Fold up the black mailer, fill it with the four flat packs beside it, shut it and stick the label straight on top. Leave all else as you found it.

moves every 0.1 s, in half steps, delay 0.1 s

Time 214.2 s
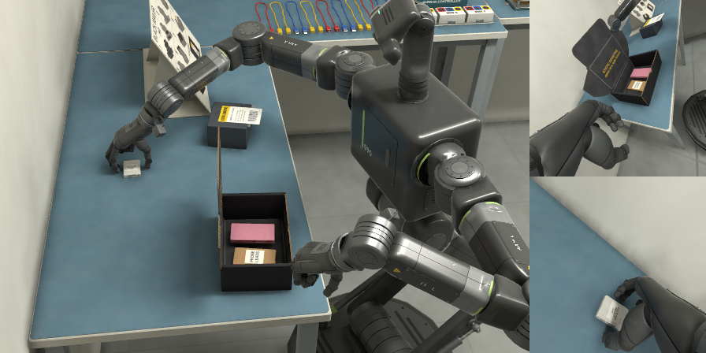C540 R417791608500600500401500487062t515508624i524585625m506585626r490540566l479539559e496732667 L530752471500600500579500439030t515476624i524431625m507431625r490460566l478461559e618727433

Rt500505500i500495500m500495500
Rt500504500i500495500m500495500
Rt500504500i500495500m500495500
Rt500504500i500495500m500494500
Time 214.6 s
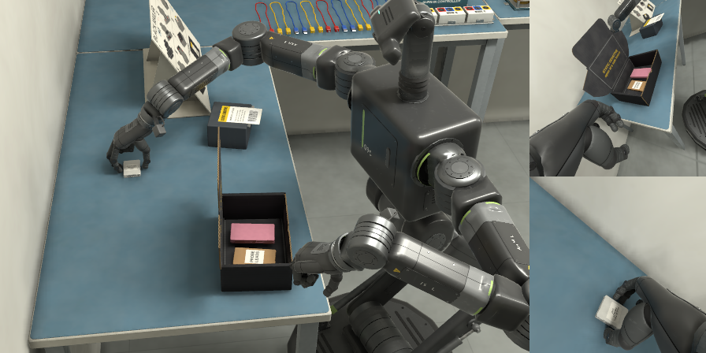C540 R417791607500600500401500487052t515513624i524579625m506580626r490540566l479539559e496732667 L530753471500600500579500439030t515476624i524431625m507431625r490460566l478461559e618727433

Rt500504500i500495500m500494500
Rt500504500i500495500m500494500
Rt500504500i500495500m500494500
Rt500501500i499499500m500499499
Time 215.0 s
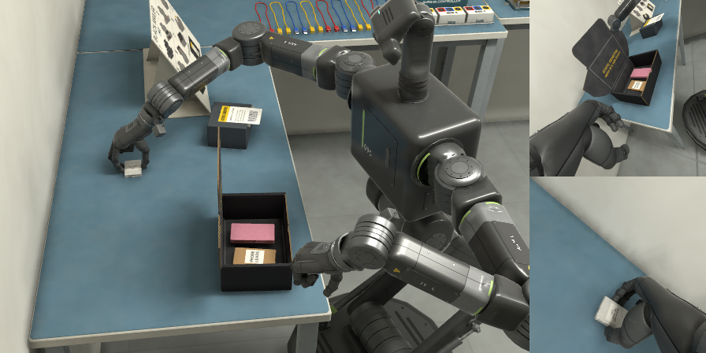C540 R417791607500600500401500487042t515516624i524573625m506574626r490540566l479539559e496732667 L530753471500600500579500439030t515476624i524431625m507431625r490460566l478461559e618727433

Rt501507499i499498499m500497498r500501499l500500499
Rt501513498i499496499m500495498r500500497l501500497
Rt501516497i499494499m500493498
Rr500500497l501501497
